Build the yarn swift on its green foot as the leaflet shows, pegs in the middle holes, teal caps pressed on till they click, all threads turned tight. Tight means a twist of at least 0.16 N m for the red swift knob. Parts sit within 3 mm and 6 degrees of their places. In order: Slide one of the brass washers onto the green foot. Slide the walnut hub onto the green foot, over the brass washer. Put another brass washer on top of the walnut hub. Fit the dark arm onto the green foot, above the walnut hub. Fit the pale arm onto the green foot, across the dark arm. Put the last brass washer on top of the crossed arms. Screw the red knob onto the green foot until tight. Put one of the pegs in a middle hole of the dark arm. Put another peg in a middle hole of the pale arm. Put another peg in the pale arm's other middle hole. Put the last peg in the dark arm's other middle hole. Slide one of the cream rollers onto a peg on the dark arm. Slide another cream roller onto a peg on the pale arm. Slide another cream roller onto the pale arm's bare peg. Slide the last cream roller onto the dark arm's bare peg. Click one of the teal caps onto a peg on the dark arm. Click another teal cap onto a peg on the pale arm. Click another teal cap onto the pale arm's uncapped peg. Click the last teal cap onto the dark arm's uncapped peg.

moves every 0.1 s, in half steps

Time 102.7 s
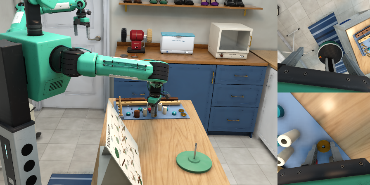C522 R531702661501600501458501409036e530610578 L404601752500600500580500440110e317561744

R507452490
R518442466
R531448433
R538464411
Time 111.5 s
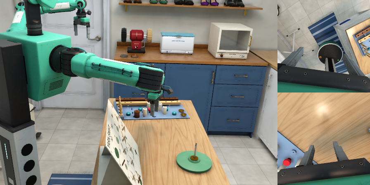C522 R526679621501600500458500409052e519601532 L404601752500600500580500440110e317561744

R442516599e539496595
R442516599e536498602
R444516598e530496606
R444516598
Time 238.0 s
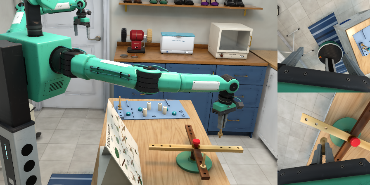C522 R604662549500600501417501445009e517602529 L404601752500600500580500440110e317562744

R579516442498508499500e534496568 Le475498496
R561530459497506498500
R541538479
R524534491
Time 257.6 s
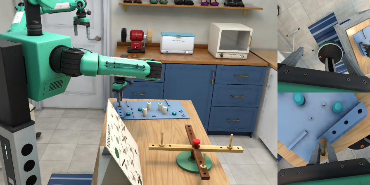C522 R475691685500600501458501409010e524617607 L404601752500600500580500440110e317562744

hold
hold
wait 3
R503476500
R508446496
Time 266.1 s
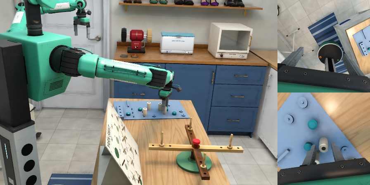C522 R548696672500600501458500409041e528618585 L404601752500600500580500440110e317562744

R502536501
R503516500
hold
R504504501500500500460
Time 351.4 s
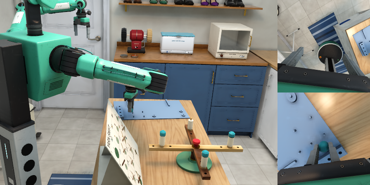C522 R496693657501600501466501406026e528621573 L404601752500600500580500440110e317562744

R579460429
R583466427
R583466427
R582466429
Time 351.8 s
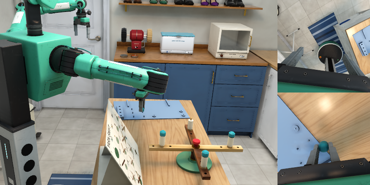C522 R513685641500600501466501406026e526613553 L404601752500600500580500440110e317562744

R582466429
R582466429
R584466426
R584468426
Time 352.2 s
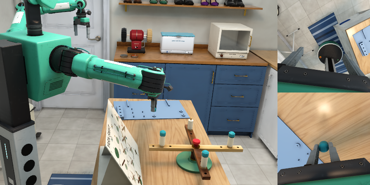C522 R529676625500600501466501406026e521606536 L404601752500600500580500440110e317562744

R583468427
R583466427
R583466427
R583466427
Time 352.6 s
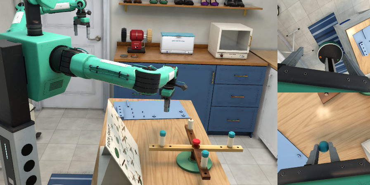C522 R546668609500600501466501406026e515602525 L404601752500600500580500440110e317562744

R584466428
R582468429499500502500
R583466427
R583468427
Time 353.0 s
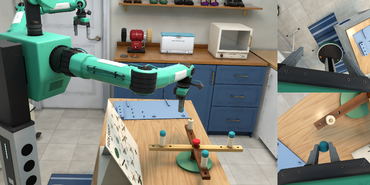C522 R563660593500600501466501406026e511600519 L404601752500600500580500440110e317562744

R582474429
R574488436
R553512457
R530530477
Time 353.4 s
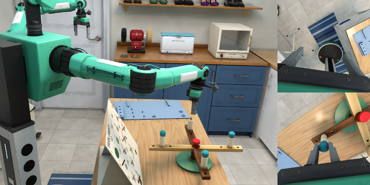C522 R575659581500600501466501406026e511599519 L404601752500600500580500440110e317562744

R512526494
hold
hold
R503506500
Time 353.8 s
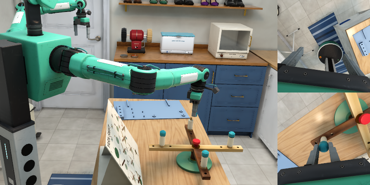C522 R576661581500600501466501406026e511599519 L404601752500600500580500440110e317562744

R502506501
R494510505
R486512512
R487514510
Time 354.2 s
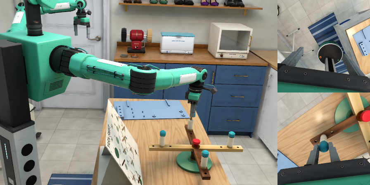C522 R573662582500600501466501406026e510599518 L404601752500600500580500440110e317562744

R494514505
R500516503
R504518501
R504524501
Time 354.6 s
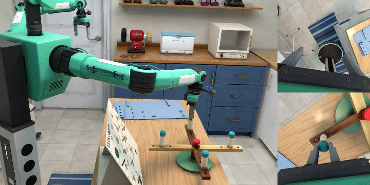C522 R573665582500600501466501406026e510599518 L404601752500600500580500440110e317562744

R503530500
R503532500
R504532501
R504532501
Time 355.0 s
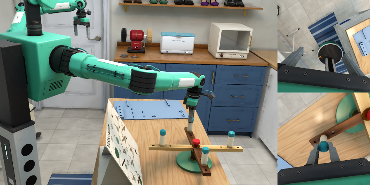C522 R573670583500600501466501406026e511600519 L404601752500600500580500440110e317562744

R503532500
R504530498
hold
hold
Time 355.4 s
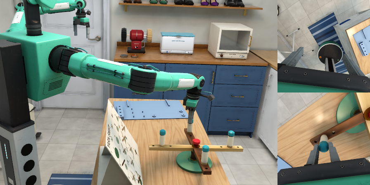C522 R572671583500600501466502406026e511600519 L404601752500600500580500440110e317562744

hold
hold
R504508498
R504496498
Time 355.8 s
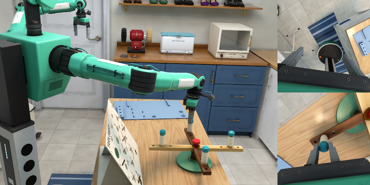C522 R572670583500600501466501406026e511600519 L404601752500600500580500440110e318562744

R504490498
R503486500500500500516
R503490500
hold
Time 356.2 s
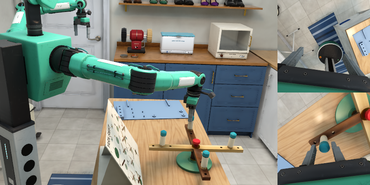C522 R572668582500600501466501406042e511599518 L404601752500600500580500440110e317562744

R504502501
hold
hold
hold
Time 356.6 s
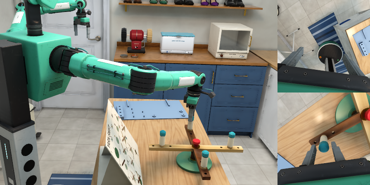C522 R573667582500600501466501406042e511599518 L404601752500600500580500440110e317562744

hold
R503476502
R502444504
R497422518
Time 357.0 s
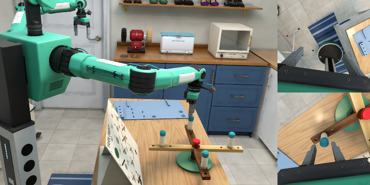C522 R572659583500600501466501406042e510599518 L404601752500600500580500440110e317562744

R488416536500500500524
R477422563
R470438580
R465452589
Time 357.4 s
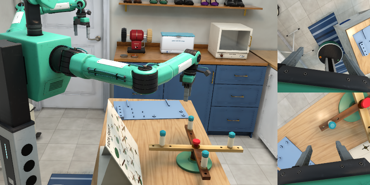C522 R566643597501600501466501406066e513600522 L404601752500600500580500440110e317562744

R466462585
R474472568
R482480547
R492492524
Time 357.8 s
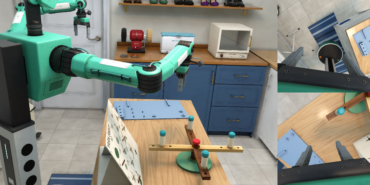C522 R560636609501600501466501406066e518602530 L404601752500600500580500440110e317562744

hold
hold
hold
hold
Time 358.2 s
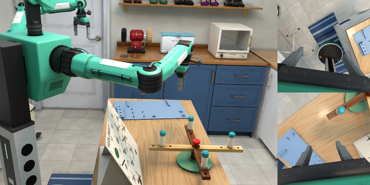C522 R560636610501600501466501406066e518602530 L404601752500600500580500440110e317562744

hold
hold
hold
hold
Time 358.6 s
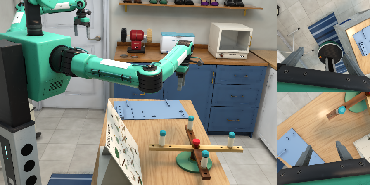C522 R560636610501600501466501406066e518602530 L404601752500600500580500440110e317562744

done
